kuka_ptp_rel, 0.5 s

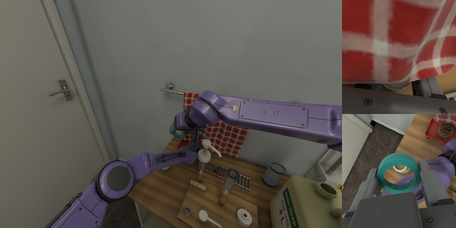R joints 139 35 64 107 85 64 -133, 547 -50 279, 57 29 -77, 18 -96 -22, 58. L joints 95 -16 50 48 -13 3 137, 664 -236 49, 57 -72 -41, -78 -62 1, 40. Torso joints 563. Base. Camera 141 -3 589, 87 -3 -50, -3 -100 0

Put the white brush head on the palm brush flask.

R: GRIP(49.7)
L: PTP_REL {A1 5.02, A2 20.28, A3 7.54, A4 21.32, A5 -2.83, A6 -5.59, A7 -4.91}
L: GRIP(34.7)
